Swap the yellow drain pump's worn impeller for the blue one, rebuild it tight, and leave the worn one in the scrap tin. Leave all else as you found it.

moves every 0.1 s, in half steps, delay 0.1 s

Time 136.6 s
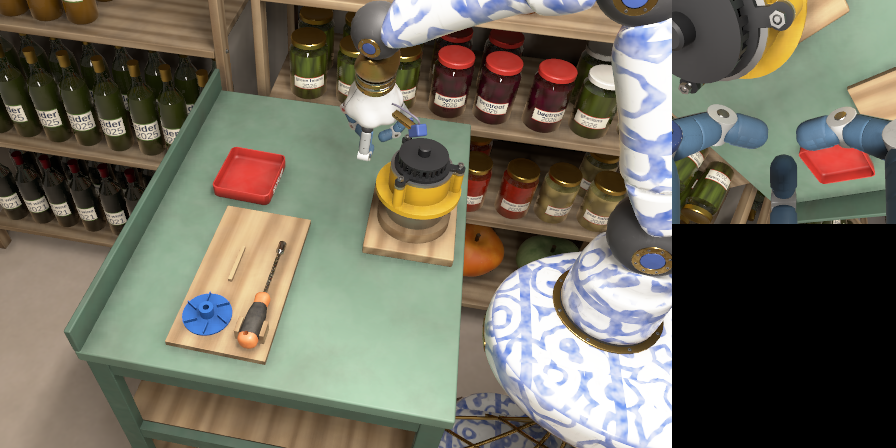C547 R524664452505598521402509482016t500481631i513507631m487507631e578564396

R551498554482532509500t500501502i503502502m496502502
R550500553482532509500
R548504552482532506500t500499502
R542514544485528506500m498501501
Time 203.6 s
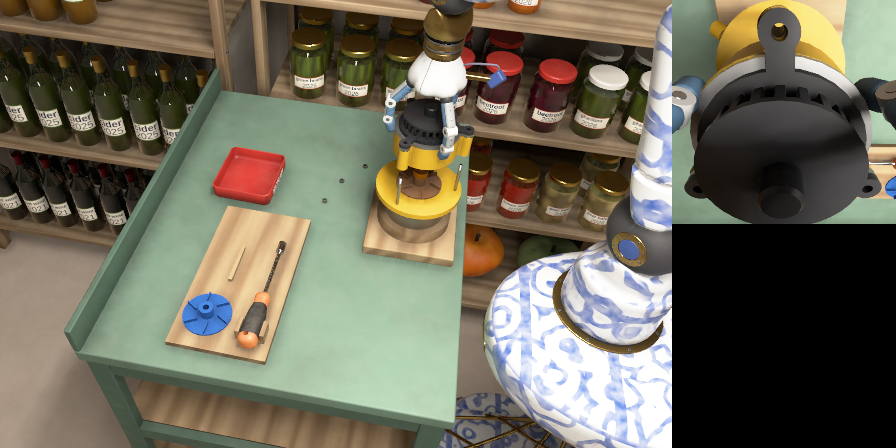C547 R543657450500600500433500426104t500437647i550527647m447529647e594560396

R459472420
R454486411
R452496407
R454502408
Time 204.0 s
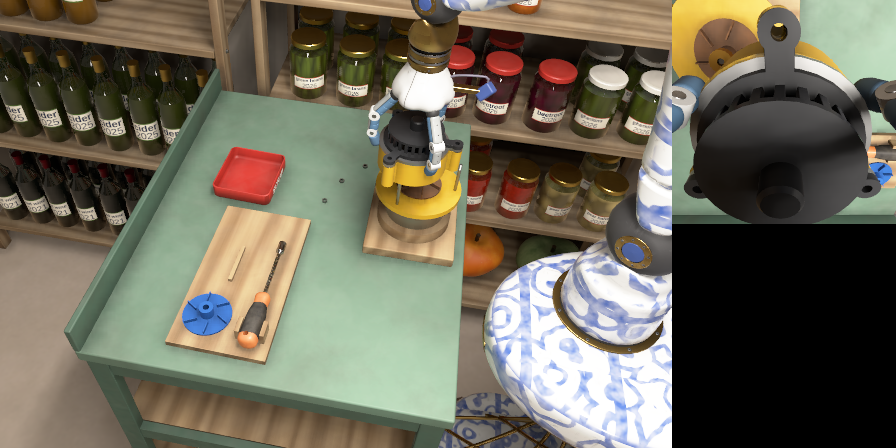C547 R534654432501600500433500426104t500437647i550528647m447529647e595559390

R459522418
R463546429
R474572450
R482590468i460476489m543471488
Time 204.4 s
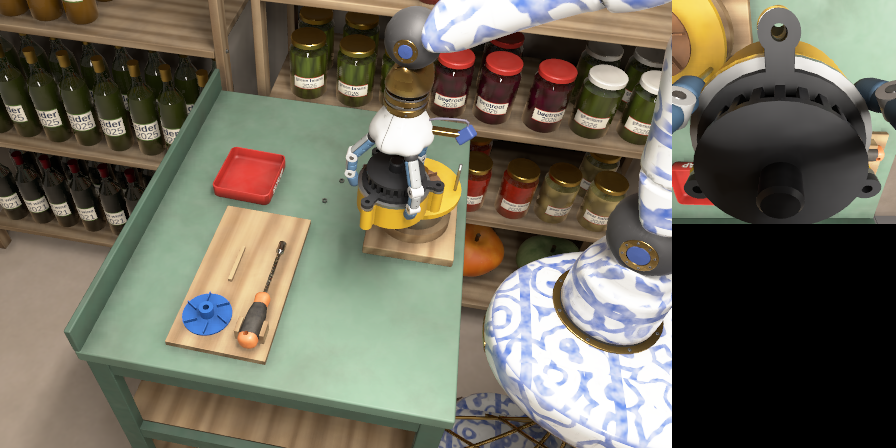C547 R526664417501600500433501426104t500437647i550528647m447529647e590559390

R491596480
R492598481
R491596482
R491594482
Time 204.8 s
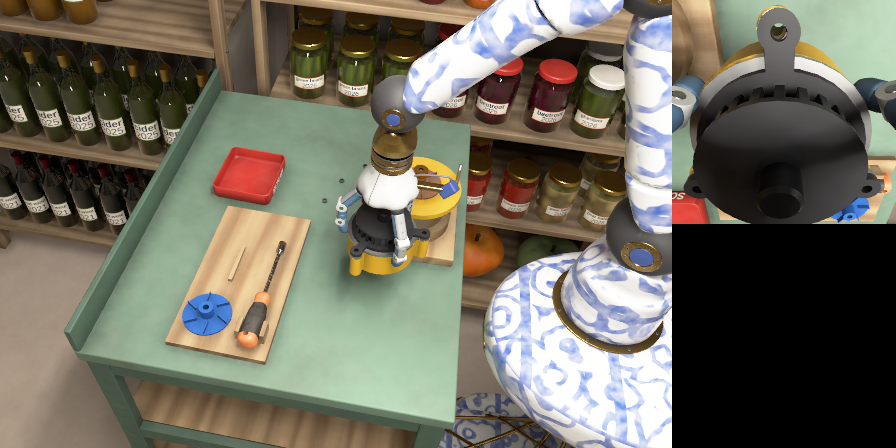C547 R524686413501600500433500426104t500437647i550527647m447529647e578564398

R493586487
R496578489
R498562493
R499546494
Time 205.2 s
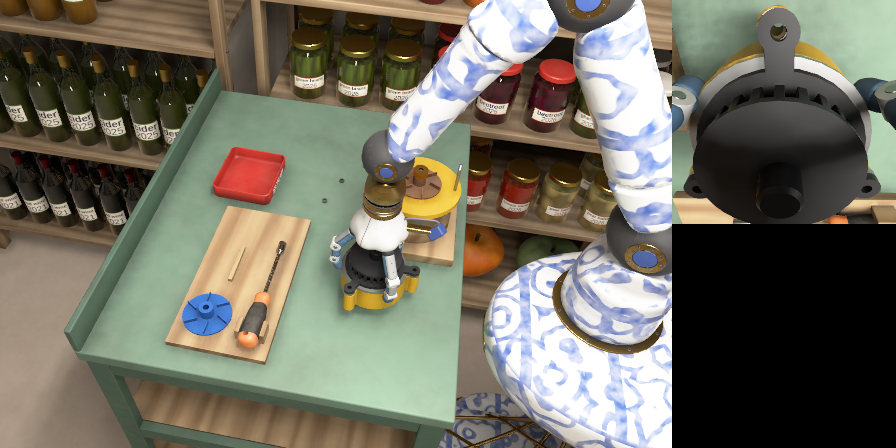C547 R523704410501600500433500425104t500437647i550527647m447529647e565572402

R500528497
R501514498
R502504501t499535496i461476489m543470488
R502500501
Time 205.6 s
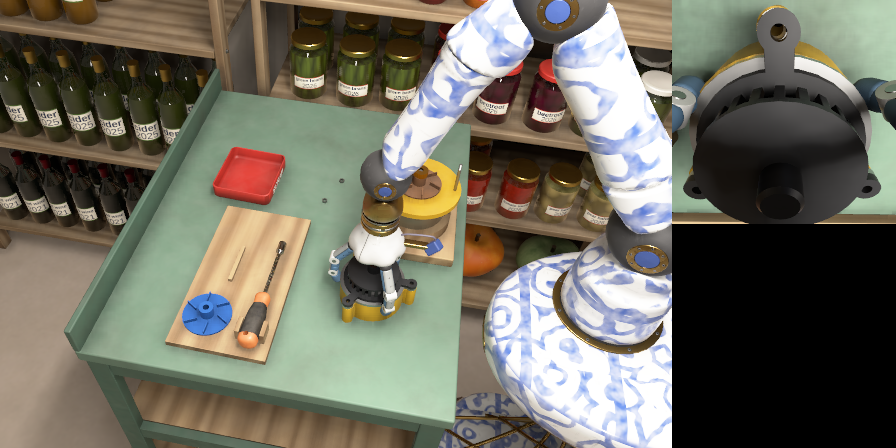C547 R523708410500600500433500425104t500437647i550527647m447528647e561574403

hold
hold
R500496500
Ri462476490
hold
hold
R500496500
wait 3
R500500500t499524500i473483496m532478495
Rt500507500i492495500m509493500
Rt500499500i501500500m499500500
Rt500499500i501501500m499501500
Rt500499500i501501500m498501500
Rt500499500i501501500
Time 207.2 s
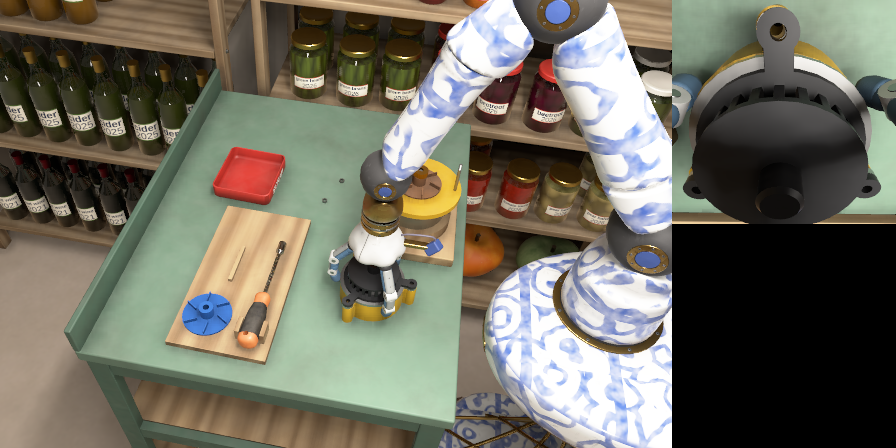C547 R523708410500600500433500426110t500434647i553529647m444530647e561574403

Rt500495500i505503500m495503500
Ri507505500m495504500
Rt500498500i505505500m497504500
Rt500501500m500502500
R500496500i501501499
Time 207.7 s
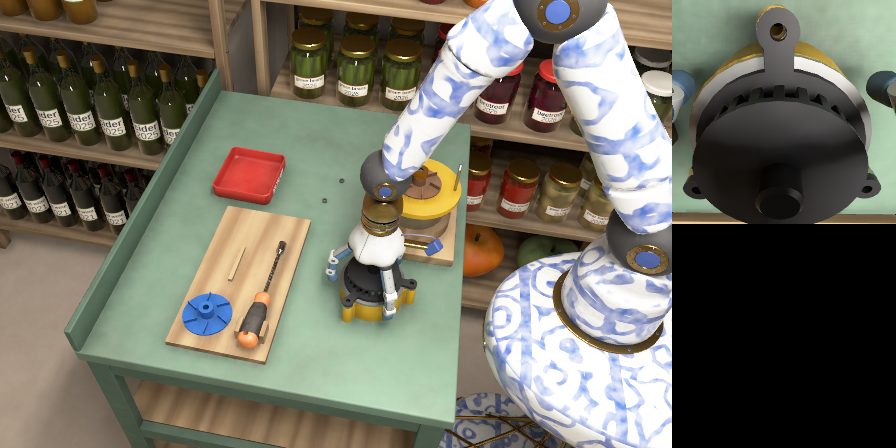C547 R523708410500600500433500426121t500431647i558534647m441534647e561574403

R502488501t500501500
R502474501
R502448501
R500428500
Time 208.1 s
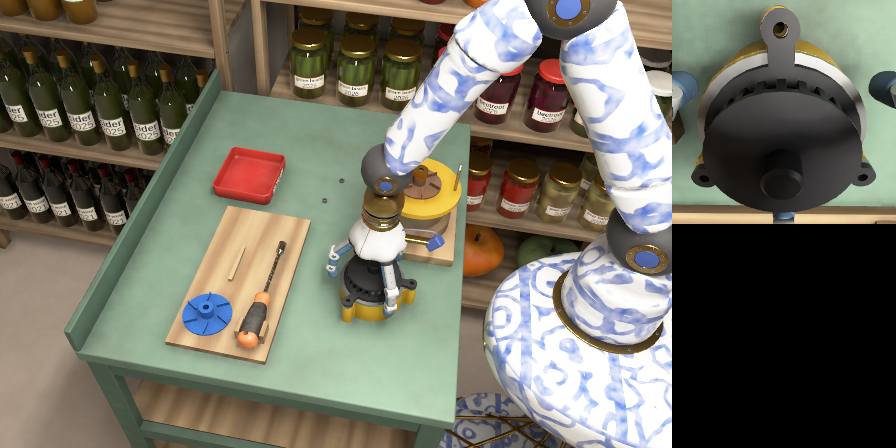C547 R523702410500600500433500426120t500431647i559534646m441534647e566571402

R501432498
R500450500
R500474500
R500490500
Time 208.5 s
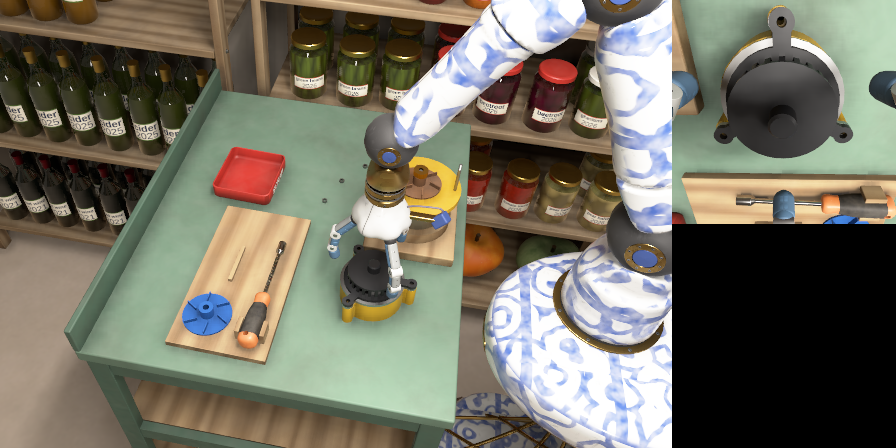C547 R523691410500600500433500426120t500432647i559534646m441534647e574566399

hold
hold
R500480500500502500500t500503500i496498500m503499500
R500456503500506500500t500509500i492496500m508496500
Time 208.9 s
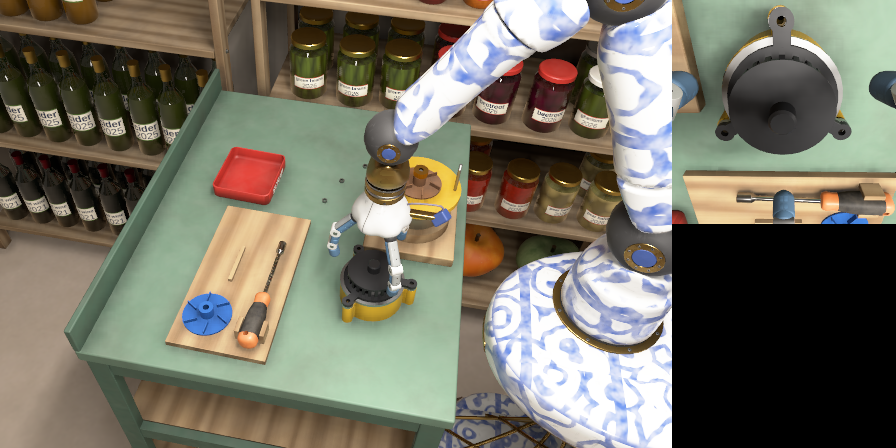C547 R523690410500600500433500426119t500432647i559533646m441534647e575566398

R504426508500518500500t500512500i489494500m510494500
R507412513500534500500i489494500m510494500
R510424519500556500500t500506500i489494500m510494500
R514448524500574500500t500504500i489494500m510494500
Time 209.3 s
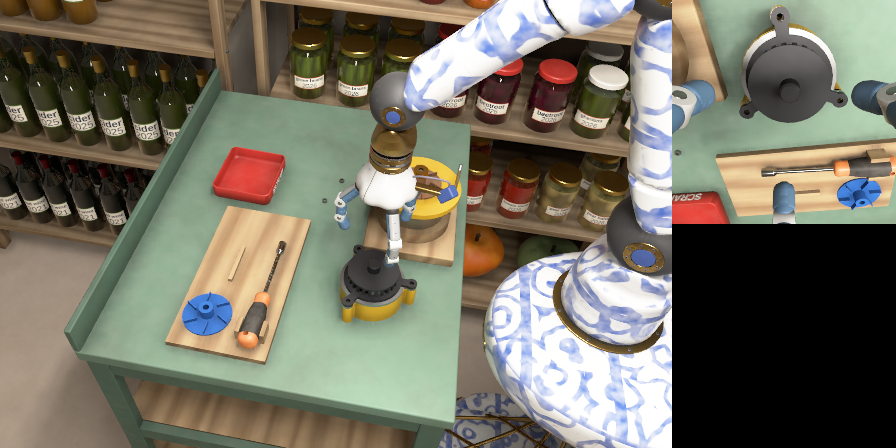C547 R524674412500600500417500444094t500444647i546527646m453527647e585561392

R514474530498584499500t500505500i489494500m510494500
R516492531498588499500t500507500i490494500m510494500
R515500533500588500500t500508500i490494500m510494500
R516500531500588500500t500510500i490494500m511494500
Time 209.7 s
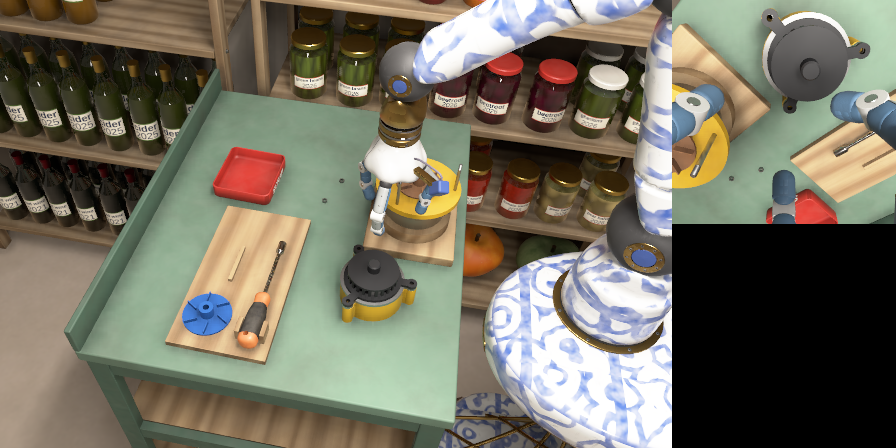C547 R527671419500600500400500504071t500451647i534520646m464520647e587560391

R516500531500590500500t500512500i490494500m511494500
R516500531500590500500t500512500i496498500m505497500
R514502530500588500500t500512500i496498500m505497500
R516500531500588500500t500503499i496498499m504497499
